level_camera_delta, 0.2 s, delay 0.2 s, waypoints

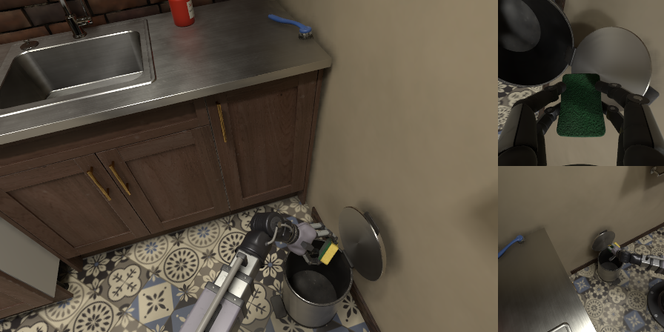R 173 870 397, 71 71 6, 57 -61 55, 43, tips 18 -30 147, 18 29 146, -18 32 148, -18 -32 148. Camera 1410, -5 76 65, 100 7 0

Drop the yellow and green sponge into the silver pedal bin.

R500506500500500500501t500500500i500500501m500494499r500506499
